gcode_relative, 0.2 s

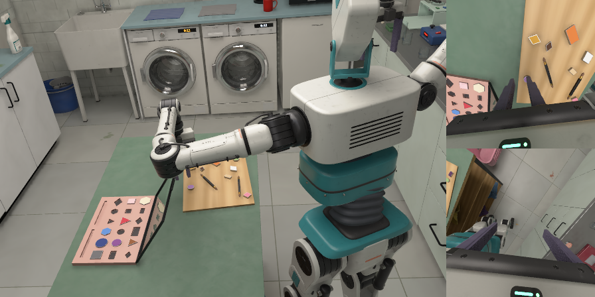R 315 -307 392, 0 0 -100, 0 -100 0, 128. L 390 448 63, -19 3 -98, -8 -100 -1, 33. Base. Camera -816 691 963, 79 -27 -55, -37 -92 -8

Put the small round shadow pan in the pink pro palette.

T2 G91 G1 X-6.5 Y-13.5 Z-8.8 A-0.2 B0.6 C1.1 S32.6
